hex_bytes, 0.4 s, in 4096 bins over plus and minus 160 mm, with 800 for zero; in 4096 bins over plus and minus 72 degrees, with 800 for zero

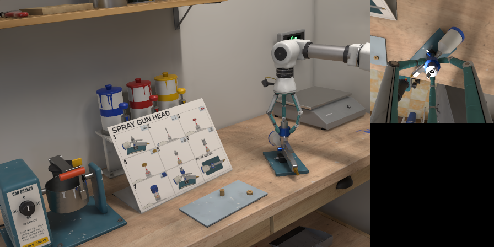R 327 545 1409, -1 100 0, 95 1 33, 37, tips 0 -25 199, 22 12 199, -21 14 199. Base. Camera 1569, -3 33 94, 100 8 0

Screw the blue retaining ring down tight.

8078028057FB80CD02DED800800800800800800800800800800800800
